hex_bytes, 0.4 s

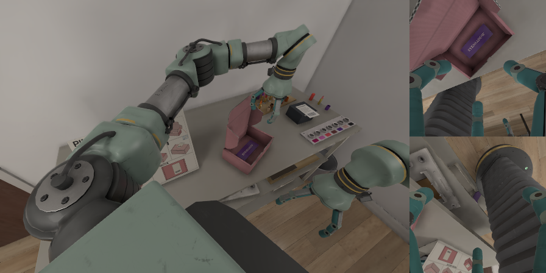R 298 495 165, -24 97 -3, -57 -17 -80, 135, tips 0 -75 146, 66 38 147, -66 37 147. L 240 382 484, -4 100 4, 87 1 50, 83, tips 0 49 147, 43 -25 147, -43 -25 147. Base. Head 42 47. Camera 667, 0 74 68, 100 0 0

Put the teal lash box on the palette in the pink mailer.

8067FE8008008008000D4800800800800800800800800800B0A62C66B7D77D345C6B5800800800800800800800800800800800800800800
